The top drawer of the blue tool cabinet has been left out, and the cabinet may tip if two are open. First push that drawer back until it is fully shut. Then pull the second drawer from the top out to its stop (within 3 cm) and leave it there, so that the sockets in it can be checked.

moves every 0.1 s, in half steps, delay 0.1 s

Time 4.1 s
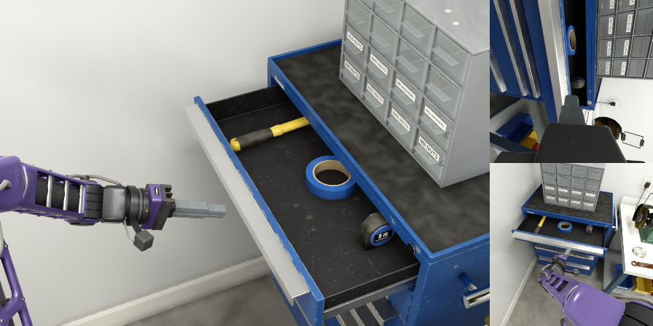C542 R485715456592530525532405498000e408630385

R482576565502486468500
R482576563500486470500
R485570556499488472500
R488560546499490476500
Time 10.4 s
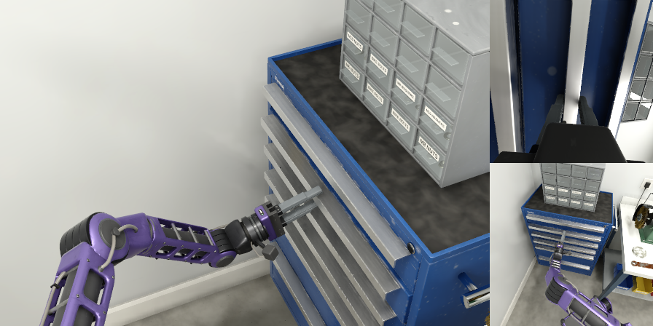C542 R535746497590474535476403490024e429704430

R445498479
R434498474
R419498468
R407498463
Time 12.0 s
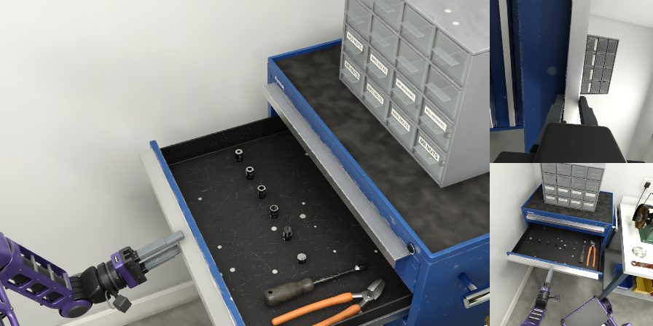C542 R461746467590475535477403490024e380684412

R458496485
R468496488
R471496490
R475496491
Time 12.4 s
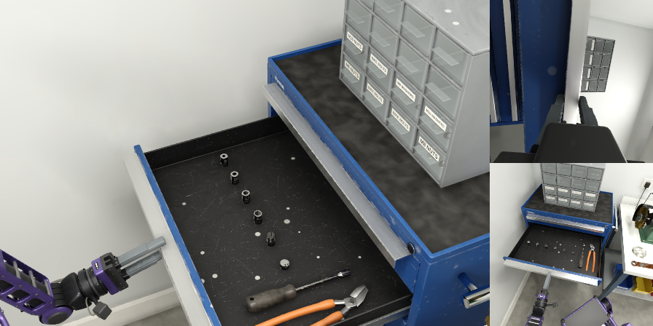C542 R454746465590475535477403490024e377683409

R479496493
R487496496
hold
hold
R494496499500500498524
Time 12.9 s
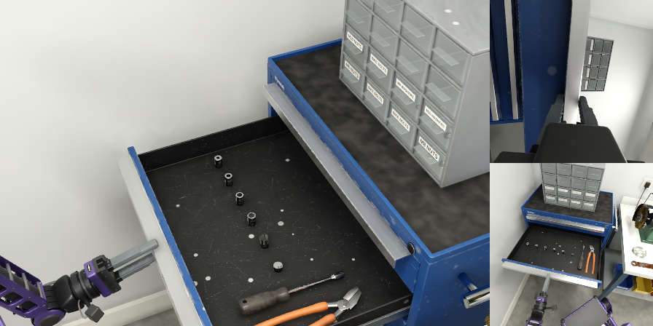C542 R452746464590475535477403490024e376683408

R490496497
R483500494
R479506491
R460512483
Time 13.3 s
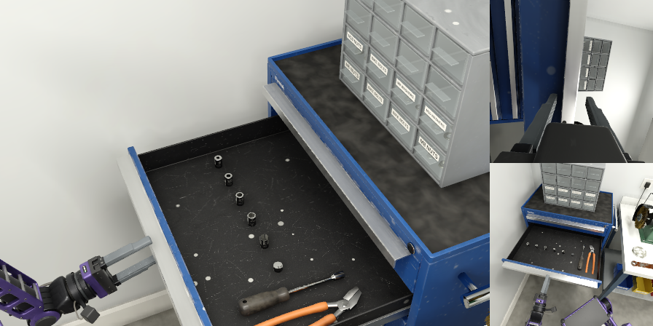C542 R448747463590474535476403490048e375683407

R441514475
R430510472
R432506472
R451502480
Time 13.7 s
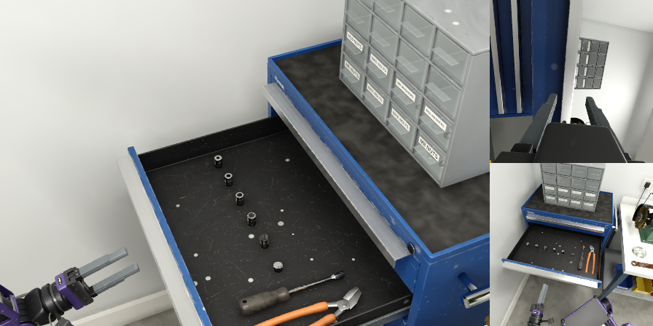C542 R434749457590474536476403491048e369684402

R470500488
R487500494
hold
hold
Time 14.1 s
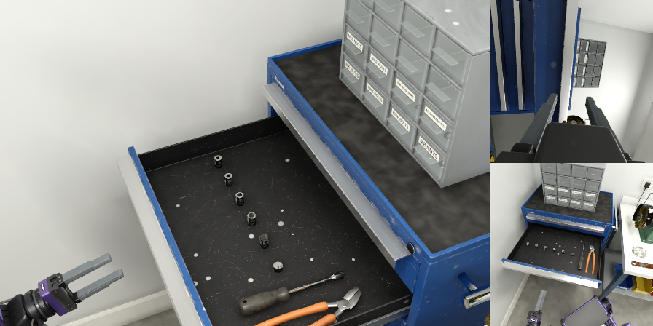C542 R430749455590474535476403491048e367684401

hold
hold
hold
hold
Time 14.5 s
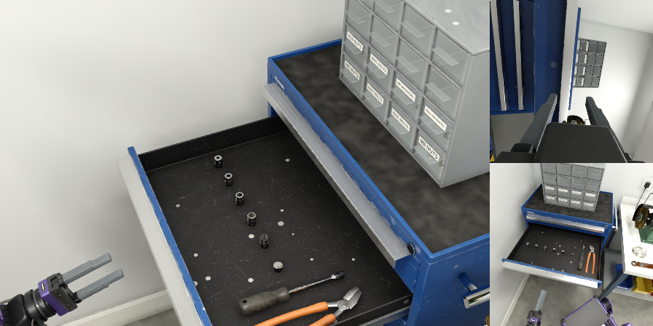C542 R430749455590474535476403491048e367684401

hold
hold
hold
hold
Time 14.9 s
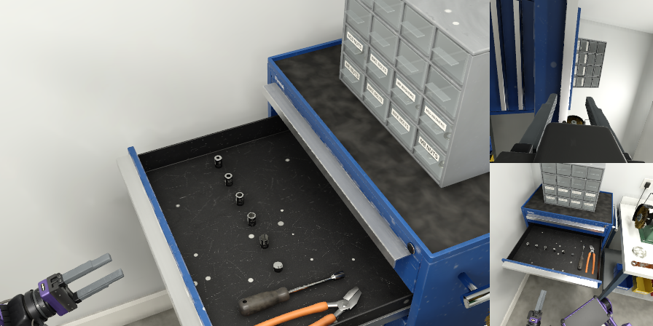C542 R430749455590474535476403491048e367684401

done
